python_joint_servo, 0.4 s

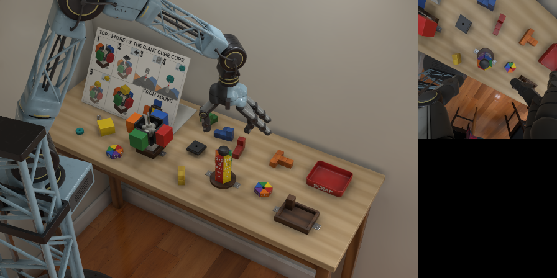R joints 46 19 -7 109 3 52 19, 427 -467 245, 0 0 -100, 28 -96 0, 103, tips 0 -64 176, 30 125 157, 0 62 178, -30 125 157. Torso joints 472. Camera -988 -895 1475, 71 25 -66, 33 -94 0
arm.servo_j([0.809, 0.332, -0.119, 1.901, 0.054, 0.910, 0.338])
arm.gripper.move(0.103)
arm.move_thumb(0.000, -0.064, 0.176)
arm.move_index(0.030, 0.125, 0.157)
arm.move_middle(0.000, 0.062, 0.178)
arm.move_ring(-0.030, 0.125, 0.157)
torso.move(0.472)

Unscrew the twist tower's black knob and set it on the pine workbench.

arm.servo_j([0.690, 0.317, -0.200, 1.942, 0.083, 0.887, 0.815])
arm.gripper.move(0.104)
arm.move_middle(0.000, 0.063, 0.178)
